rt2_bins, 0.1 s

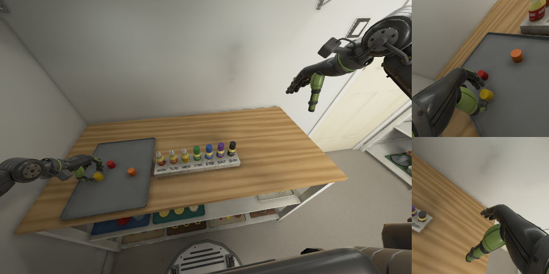R 469 -391 1120, 0 0 -100, 100 0 0, 96, tips 15 -12 123, 21 106 124, 4 106 125, -13 107 122, -28 104 102. L 474 417 826, 0 1 -100, -94 34 0, 36, tips 15 -21 124, 24 -72 126, 6 -72 125, -10 -41 66, -22 -39 59. Base. Camera 102 -12 1359, 69 -11 -71, -15 -99 0

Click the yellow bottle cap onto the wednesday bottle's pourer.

0 128 128 128 128 128 128 0 128 128 128 128 128 128 128 128 128 128 128 128 128 128 128 128 129 125 128 128 128 189 129 120 126 127 132 127 128 133 127 128 128 127 128 128 128 128 128 128
